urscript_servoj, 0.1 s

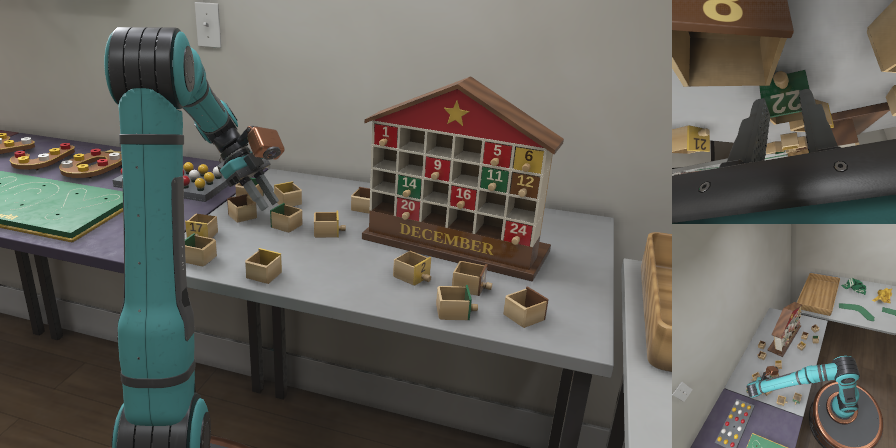R joints -31 12 108 -34 86 133, 628 202 49, -2 -66 -75, 100 -3 0, 30. Base. Camera -515 -685 671, 77 47 -43, 52 -85 1
servoj([-0.5479, 0.2080, 1.8797, -0.5863, 1.5055, 2.3226])
rq_move(186)
set_base([0.000, 0.000, 0.0000])

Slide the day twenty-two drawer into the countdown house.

servoj([-0.5391, 0.2202, 1.9104, -0.5907, 1.4669, 2.3425])
